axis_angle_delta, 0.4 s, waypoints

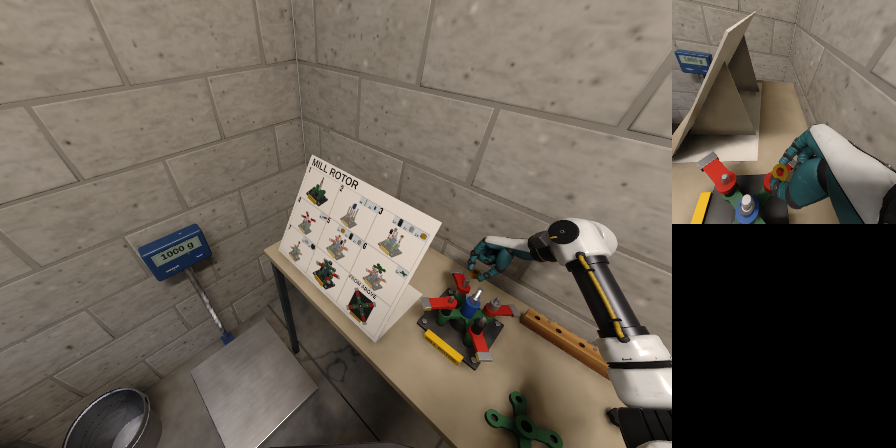R 491 -381 169, -13 40 -91, 96 28 -1, 9, tips 15 29 125, 15 63 125, 7 43 68, -10 42 60, -21 40 55. Base. Camera 77 -10 696, 76 -3 -65, -4 -100 0

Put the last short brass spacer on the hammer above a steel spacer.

position: 0.4 0.9 -0.2; rotation: 0.01 0.03 1.00 2.8; gripper: 0.0; thumb: 0.0 0.3 -0.2; index: 0.0 -0.4 -0.1; middle: 0.0 0.0 0.0; ring: 0.0 0.0 -0.1; little: 0.0 0.0 0.0
base: 0.0 0.0 0.0
